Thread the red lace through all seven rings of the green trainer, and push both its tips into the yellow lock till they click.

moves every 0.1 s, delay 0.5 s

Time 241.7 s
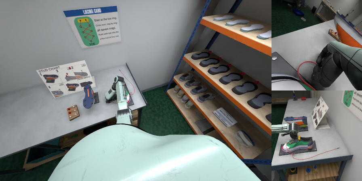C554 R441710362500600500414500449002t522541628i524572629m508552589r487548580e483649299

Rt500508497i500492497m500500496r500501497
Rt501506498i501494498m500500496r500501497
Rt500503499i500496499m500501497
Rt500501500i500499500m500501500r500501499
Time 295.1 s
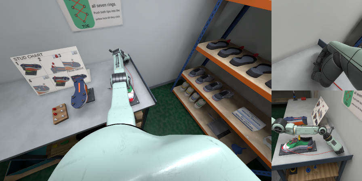C554 R466662457473594523565500576002t523541628i524572631m508552589r487548580e479602334

Ri501495500
Rt500503501i501495500
Rt500498500i500500499
Rt501506496i501493495m500500498r500501498
Rt502514492i503486491m500499496r500500497
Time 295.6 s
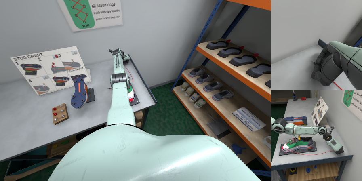C554 R466662457473594523565500576000t523545628i524568631m508552589r487548580e479602334

Rt503520489i504481488r500500496
Ri504482488m500500496r500500496
Rt503521488i505481487m500500496r500500497
Ri504480487m500500496r500500497
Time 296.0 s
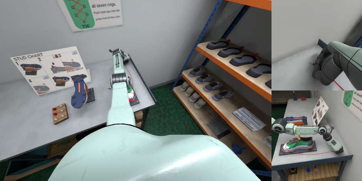C554 R466662457473594523565500576000t523546628i525565631m508552589r487548579e479602334

Rm500500496r500501497
hold
Rt503521487i504479485m500500496r500501497
R500499500
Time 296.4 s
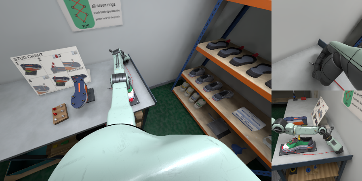C554 R466662457473594523565500576000t523546628i525565631m508552584r487548575e479603334

R500494500m500501497r500501497e500491501
R500487501t503520488i504481487e500482501
R500479500t502516491i503484490m500501498r500501498e500479501
R500477499t501512494i502488493m500501498r500501498e500480500
